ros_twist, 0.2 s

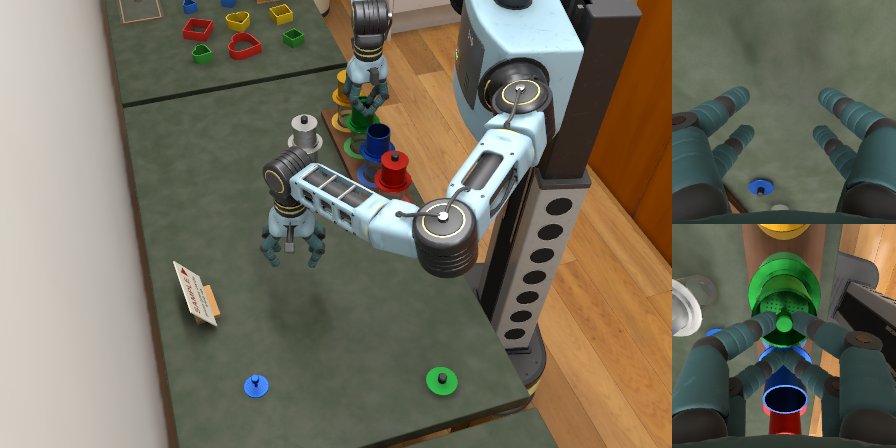R 299 -108 160, 0 0 -100, -97 -26 0, 8, tips 18 -12 131, 19 13 130, -19 5 130, -19 -6 130. L 464 264 99, 0 0 -100, 100 -6 0, 53, tips 18 35 131, 19 -35 131, -19 -35 131, -19 34 131. Base. Camera 424 1113 1128, -3 -67 -74, -100 5 0

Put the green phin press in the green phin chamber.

right_twist: {linear: {x: 0.000, y: 0.001, z: 0.004}, angular: {x: 0.00, y: 0.00, z: 0.00}}
right_gripper: {position: 0.000}
right_thumb: {thumb_x: 0.000, thumb_y: -0.008, thumb_z: 0.003}
right_index: {index_x: 0.000, index_y: 0.010, index_z: 0.007}
right_middle: {middle_x: 0.000, middle_y: 0.010, middle_z: 0.011}
right_ring: {ring_x: 0.000, ring_y: -0.010, ring_z: 0.008}
left_twist: {linear: {x: 0.000, y: 0.000, z: 0.000}, angular: {x: 0.00, y: 0.00, z: 0.00}}
left_gripper: {position: 0.053}
left_thumb: {thumb_x: 0.000, thumb_y: 0.000, thumb_z: 0.000}
left_index: {index_x: 0.000, index_y: 0.000, index_z: 0.000}
left_middle: {middle_x: 0.000, middle_y: 0.000, middle_z: 0.000}
left_ring: {ring_x: 0.000, ring_y: 0.000, ring_z: 0.000}
cmd_vel: {linear: {x: 0.000, y: 0.000}, angular: {z: 0.00}}
